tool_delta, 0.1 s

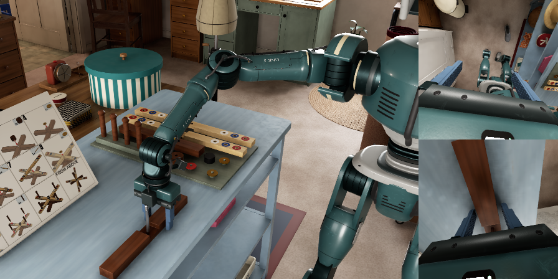R -115 739 857, 0 100 1, 88 0 -48, 57. L 520 340 664, 0 100 0, -82 0 57, 110. Base. Camera 1604, 1 50 87, 100 -2 0

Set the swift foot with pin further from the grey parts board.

R499500500500500500460 L500500500 B500500500
